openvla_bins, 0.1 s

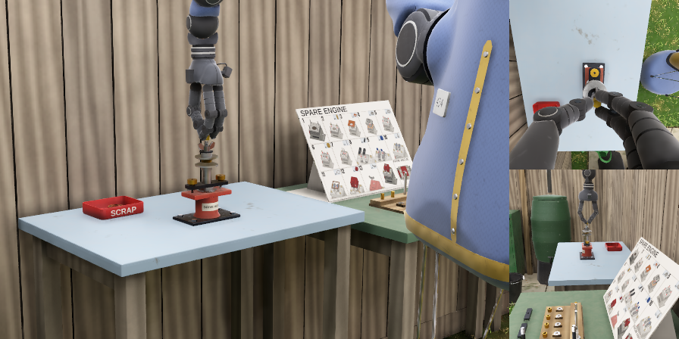R -122 -98 2065, 2 99 16, 62 12 -78, 1, tips 0 -12 177, 15 11 178, -15 12 179. Base. Camera 1322, 1 -98 -19

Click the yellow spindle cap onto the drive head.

128 129 129 128 128 128 0 128 128 128 128 128 128 128 128 128 128 128 128
